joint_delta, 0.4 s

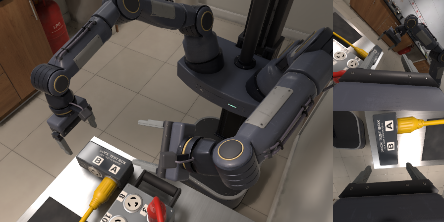R joints 5 58 15 42 -26 83 89, 653 -218 133, -2 12 -99, 99 13 0, 102. L joints -4 49 -2 51 47 76 129, 642 28 309, 8 -90 -43, -71 -35 61, 76. Torso joints 535. Camera 883 276 821, -52 -39 -76, -60 80 0

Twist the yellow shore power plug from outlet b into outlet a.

done
